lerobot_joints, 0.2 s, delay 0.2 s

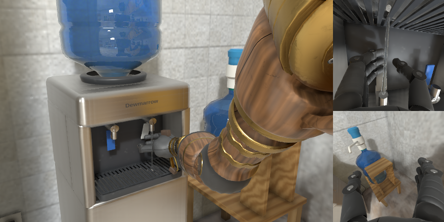R joints 23 -9 106 -7 -55 94, 746 -193 993, 96 0 -27, -3 -99 -12, 126, tips 0 -75 145, 23 74 147, 0 74 147, -23 74 147. L joints 39 5 38 -79 -41 3, 800 462 762, 67 71 -24, -73 69 0, 18, tips 0 18 145, 23 -17 146, 0 -17 146, -23 -13 144. Torso joints 668. Camera -162 363 1160, 96 2 -27, 3 -100 0
{"right_j1.pos": 22.9, "right_j2.pos": -8.8, "right_j3.pos": 106.1, "right_j4.pos": -6.7, "right_j5.pos": -54.7, "right_j6.pos": 93.9, "right_grip.pos": 100, "right_thumb_x.pos": 0.0, "right_thumb_y.pos": -75.3, "right_thumb_z.pos": 145.1, "right_index_x.pos": 23.0, "right_index_y.pos": 73.6, "right_index_z.pos": 146.7, "right_middle_x.pos": 0.0, "right_middle_y.pos": 73.6, "right_middle_z.pos": 146.7, "right_ring_x.pos": -23.0, "right_ring_y.pos": 73.6, "right_ring_z.pos": 146.7, "left_j1.pos": 39.0, "left_j2.pos": 5.4, "left_j3.pos": 38.3, "left_j4.pos": -78.9, "left_j5.pos": -41.1, "left_j6.pos": 3.1, "left_grip.pos": 14, "left_thumb_x.pos": 0.0, "left_thumb_y.pos": 18.4, "left_thumb_z.pos": 144.6, "left_index_x.pos": 23.0, "left_index_y.pos": -17.1, "left_index_z.pos": 146.5, "left_middle_x.pos": 0.0, "left_middle_y.pos": -17.1, "left_middle_z.pos": 146.5, "left_ring_x.pos": -23.0, "left_ring_y.pos": -13.4, "left_ring_z.pos": 144.1, "t1.pos": 668.2}

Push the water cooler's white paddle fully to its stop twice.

{"right_j1.pos": 22.9, "right_j2.pos": -8.7, "right_j3.pos": 106.2, "right_j4.pos": -6.6, "right_j5.pos": -54.7, "right_j6.pos": 94.0, "right_grip.pos": 100, "right_thumb_x.pos": 0.0, "right_thumb_y.pos": -75.3, "right_thumb_z.pos": 145.1, "right_index_x.pos": 23.0, "right_index_y.pos": 73.6, "right_index_z.pos": 146.8, "right_middle_x.pos": 0.0, "right_middle_y.pos": 73.6, "right_middle_z.pos": 146.8, "right_ring_x.pos": -23.0, "right_ring_y.pos": 73.6, "right_ring_z.pos": 146.8, "left_j1.pos": 36.3, "left_j2.pos": 5.0, "left_j3.pos": 43.7, "left_j4.pos": -76.0, "left_j5.pos": -42.5, "left_j6.pos": -0.5, "left_grip.pos": 15, "left_thumb_x.pos": 0.0, "left_thumb_y.pos": 19.1, "left_thumb_z.pos": 144.6, "left_index_x.pos": 23.0, "left_index_y.pos": -16.4, "left_index_z.pos": 146.1, "left_middle_x.pos": 0.0, "left_middle_y.pos": -16.4, "left_middle_z.pos": 146.1, "left_ring_x.pos": -23.0, "left_ring_y.pos": -21.5, "left_ring_z.pos": 148.2, "t1.pos": 668.4}
